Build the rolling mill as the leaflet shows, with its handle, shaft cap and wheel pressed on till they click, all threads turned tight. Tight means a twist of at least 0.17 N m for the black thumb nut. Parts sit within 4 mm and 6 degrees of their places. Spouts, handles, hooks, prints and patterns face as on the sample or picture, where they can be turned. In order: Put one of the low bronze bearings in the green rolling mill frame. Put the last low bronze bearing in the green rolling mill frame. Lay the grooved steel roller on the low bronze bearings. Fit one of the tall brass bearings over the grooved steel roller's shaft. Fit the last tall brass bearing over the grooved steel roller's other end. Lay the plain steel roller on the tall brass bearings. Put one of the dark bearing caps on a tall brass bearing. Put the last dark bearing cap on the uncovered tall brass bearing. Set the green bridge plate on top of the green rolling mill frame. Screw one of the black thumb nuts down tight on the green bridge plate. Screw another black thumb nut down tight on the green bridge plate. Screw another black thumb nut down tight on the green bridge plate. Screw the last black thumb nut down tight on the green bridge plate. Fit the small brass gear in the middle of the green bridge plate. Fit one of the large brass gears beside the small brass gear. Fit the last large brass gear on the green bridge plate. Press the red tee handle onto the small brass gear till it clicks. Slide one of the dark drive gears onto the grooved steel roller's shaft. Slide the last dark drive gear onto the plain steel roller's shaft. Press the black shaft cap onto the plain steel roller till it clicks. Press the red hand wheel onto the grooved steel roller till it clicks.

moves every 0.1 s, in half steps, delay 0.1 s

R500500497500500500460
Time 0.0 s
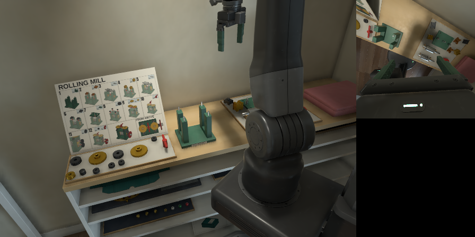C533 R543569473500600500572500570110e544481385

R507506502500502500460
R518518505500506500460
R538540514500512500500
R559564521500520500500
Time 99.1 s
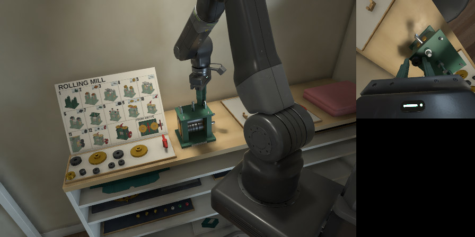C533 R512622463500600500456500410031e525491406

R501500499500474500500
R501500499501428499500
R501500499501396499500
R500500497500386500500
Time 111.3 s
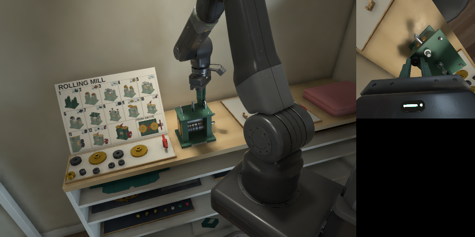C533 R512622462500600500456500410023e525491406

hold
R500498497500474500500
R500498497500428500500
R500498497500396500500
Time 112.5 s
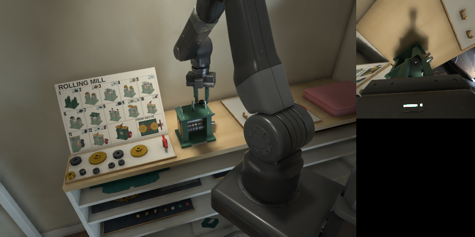C533 R512622463500600500596500471031e525491406

R500498497500386500500
R501498499500386500500
R501500499500384500500
R501500499500384500500
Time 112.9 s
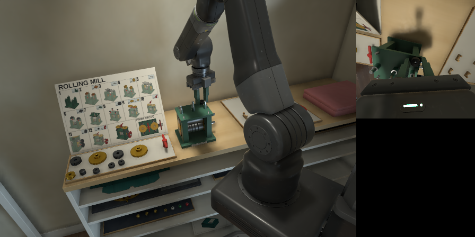C533 R512622463500600500578500562031e525491406

R500498497501384499500
R500498497503386500500
R500498497500386500500
R501498499500384500500
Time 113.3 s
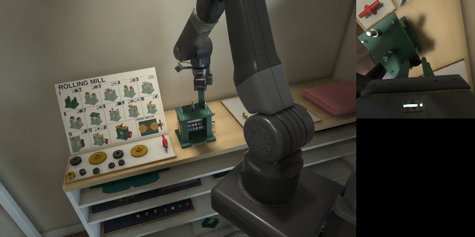C533 R512622463500600500515500599031e525491406

R500500500500384500500
R501500499500386500500
R500498497500386500500
R500498497501410501469
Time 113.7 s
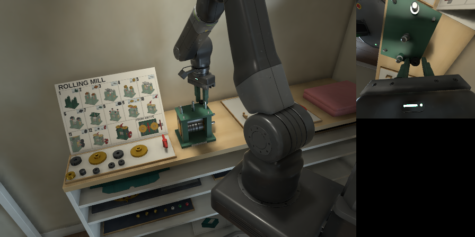C533 R512622463500600500428500569031e525491406

R500498497501454501500
hold
hold
hold
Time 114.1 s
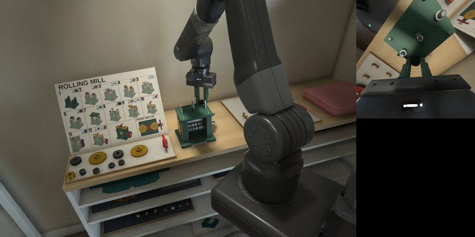C533 R512622463499600500410499544023e525491406

hold
R501500499500526500500
R501500499500572500500
R501500499500604500500
R500500500500614500500
